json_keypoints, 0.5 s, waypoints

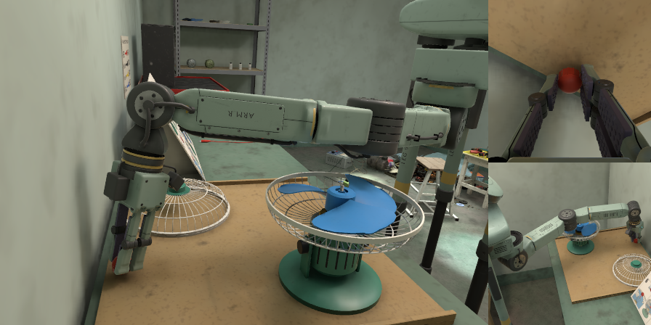R 973 -2 48, 25 7 -97, -34 94 -2, 28. Base. Camera 1044 502 380, -46 -82 -33, -88 47 5
{"arm": {"points": [943.2, -10.8, 163.6, 981.7, -24.7, 48.3, 965.3, 20.0, 47.3]}, "base": [0.0, 0.0, 0.000]}

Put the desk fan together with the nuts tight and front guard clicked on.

{"arm": {"points": [902.6, 14.3, 268.8, 934.1, 10.5, 151.8, 900.7, 19.5, 147.7]}, "base": [-0.2, -0.1, 0.000]}
